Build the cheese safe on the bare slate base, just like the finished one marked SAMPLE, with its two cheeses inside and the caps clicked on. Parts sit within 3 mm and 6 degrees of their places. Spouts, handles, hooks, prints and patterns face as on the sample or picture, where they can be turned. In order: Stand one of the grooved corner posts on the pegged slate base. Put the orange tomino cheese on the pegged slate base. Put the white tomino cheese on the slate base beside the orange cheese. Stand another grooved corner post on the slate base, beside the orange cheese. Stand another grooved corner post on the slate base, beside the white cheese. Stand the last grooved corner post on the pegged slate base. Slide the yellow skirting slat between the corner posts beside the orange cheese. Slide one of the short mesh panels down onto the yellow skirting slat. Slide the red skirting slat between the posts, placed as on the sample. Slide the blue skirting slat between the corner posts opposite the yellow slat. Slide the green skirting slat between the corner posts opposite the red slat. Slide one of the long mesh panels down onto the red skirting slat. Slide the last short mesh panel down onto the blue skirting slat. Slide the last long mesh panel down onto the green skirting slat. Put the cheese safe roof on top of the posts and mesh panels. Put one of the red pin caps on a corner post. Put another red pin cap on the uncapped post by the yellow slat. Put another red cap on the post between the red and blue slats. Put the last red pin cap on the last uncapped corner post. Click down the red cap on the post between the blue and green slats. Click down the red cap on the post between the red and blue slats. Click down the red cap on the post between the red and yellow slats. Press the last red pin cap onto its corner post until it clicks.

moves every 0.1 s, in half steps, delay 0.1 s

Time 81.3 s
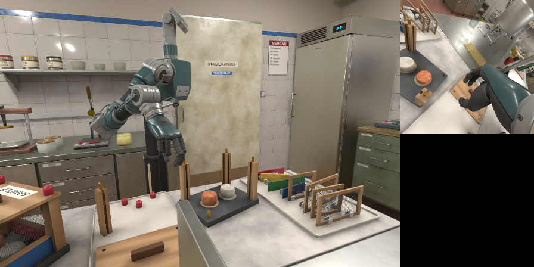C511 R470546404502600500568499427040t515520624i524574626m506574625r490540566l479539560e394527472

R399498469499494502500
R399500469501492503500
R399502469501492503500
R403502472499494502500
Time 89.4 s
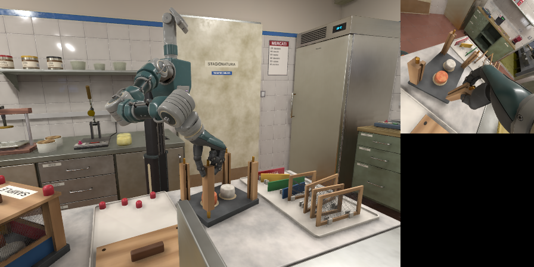C511 R501553399501600502581498558020t514530624i523564625m506565625r490543556l478542551e427508440

hold
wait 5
R497496505
hold
hold
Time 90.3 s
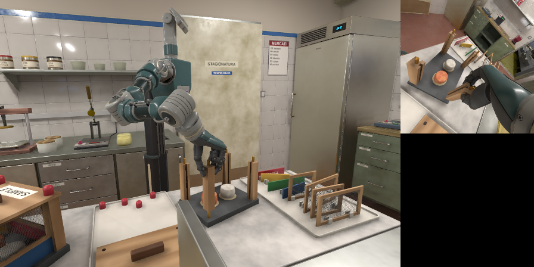C511 R501553399501600502582498558020t514530624i523564625m506565625r490543556l478542551e427508440

R498498503
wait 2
R499502506500502500500
R499508506498504499500
R499510506498504499500
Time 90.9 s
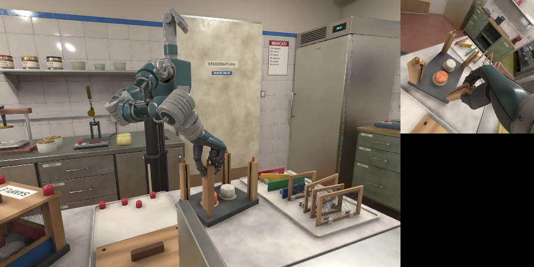C511 R501553399501600502582498557020t514530624i523564625m506565625r490543556l478542551e427508440

R497510505
R498512503
R496516502
R495518504
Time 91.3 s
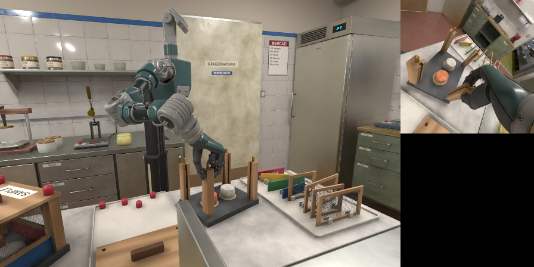C511 R501556399501600502583498556020t514530624i523564625m506565625r490543556l478542551e426510441

R495524504
R496528502
R498532503
R498532503
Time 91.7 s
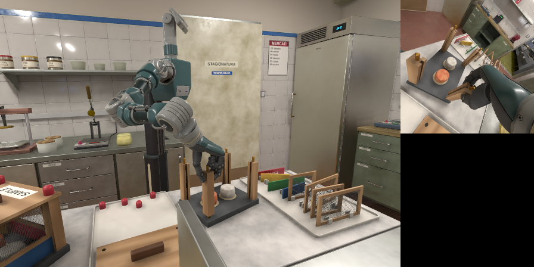C511 R500558399502600501583498556020t514530624i523564625m506565625r490543556l478542551e427511441

R498530503
R497524505
R497518505
hold
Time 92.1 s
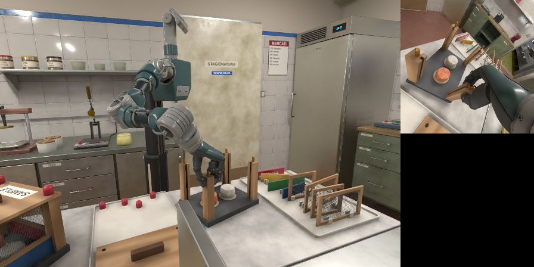C511 R501561399502600501583498556020t514530624i523564625m506565625r490543556l478542551e428512442

hold
R498506503
R500496504
R500496504
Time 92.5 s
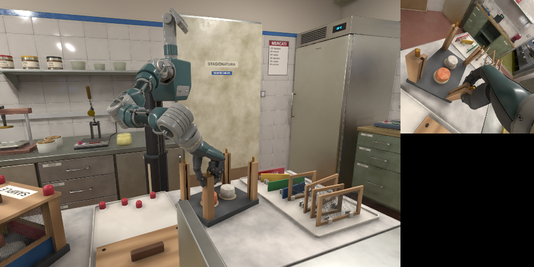C511 R500561399501600502583498556020t514530624i523564625m506565625r490543556l478542551e428512442

R500496504
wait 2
R498498503t502518494i500491497m500491497
R498500503t501500500i500499500m500499500
Rt500499500i500501500m500501500
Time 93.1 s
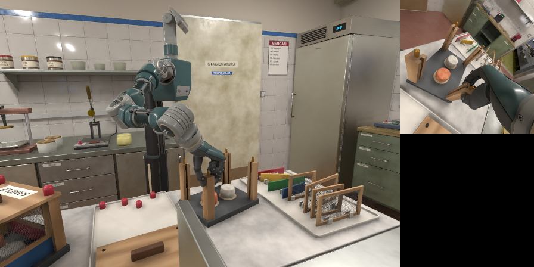C511 R501561399501600502583498556021t514529624i524565625m506565625r490543556l478542551e427511442

Rt500499500i499502500m500502500
Rt500499500i499502500m500502500
Rt500498500i500503500m500502500
Rt500494500i500505500m500505500r500498504l500499503
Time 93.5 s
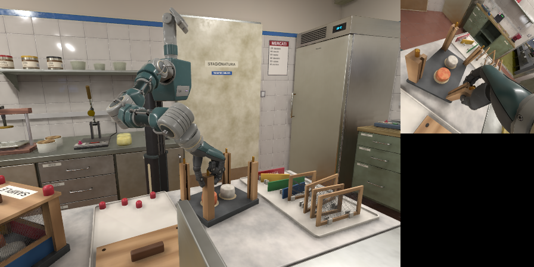C511 R500561399501600502583498556026t514527624i523567625m506568625r490543556l478542551e427512442

Ri501504500r500499504
Rt501497500m500502500r500498507l501498506
hold
R500496504r500500504l500500503
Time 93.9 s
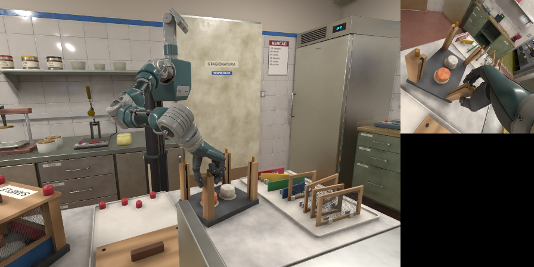C511 R501561399501600502583498556035t514522624i524571625m506572625r490541561l478540556e427512442

R500484504r500500502l500500502
R498468503r500500502
R498448503
R498434503r500500502l501500501
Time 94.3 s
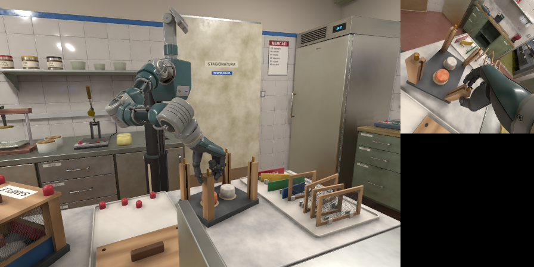C511 R501557399501600502583498556035t515522624i524571625m506571625r490541565l478539558e427511441

R501432503
R501440503e498474487
R501456503
R498472503
